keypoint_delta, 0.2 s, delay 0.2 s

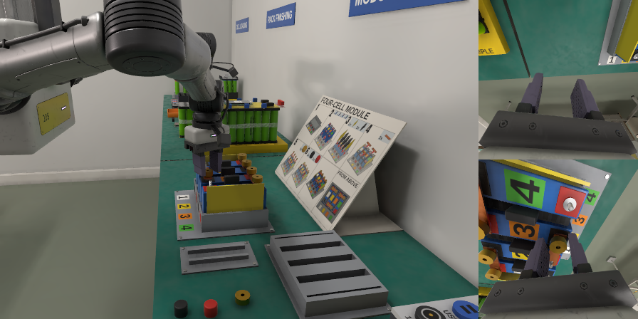R -71 283 780, 0 100 0, -80 0 -59, 33. L -115 174 1097, 0 100 0, -6 0 -100, 46. Base. Camera 1164, 1 32 95, 100 -2 0

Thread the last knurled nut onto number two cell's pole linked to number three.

R505466484501500510499500490 L500500500
